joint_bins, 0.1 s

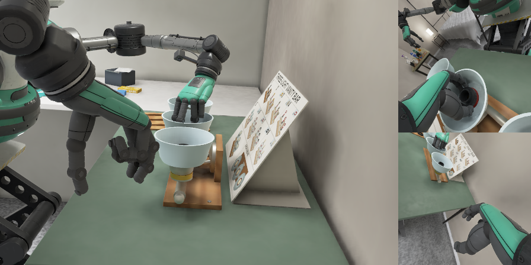R joints 111 100 -73 104 116 -83 -35, 425 -441 232, 1 -1 -100, 74 67 0, 62, tips 14 8 124, 23 85 125, 6 85 126, -10 40 66, -22 39 60. L joints 111 45 -94 88 131 -82 -77, 503 118 132, 0 0 -100, 47 88 -1, 43, tips 14 -17 125, 24 -75 126, 6 -75 125, -10 -43 56, -22 -41 51. Torso joints 157. Base. Camera 534 -945 457, 0 95 -30, 100 2 6

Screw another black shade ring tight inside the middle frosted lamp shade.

128 128 128 128 128 128 128 164 128 128 128 128 128 128 128 128 128 128 128 128 128 128 128 129 114 125 114 128 106 94 74 128 128 128 128 128 128 128 128 128 128 128 128 128 128 128 128 128 128 128
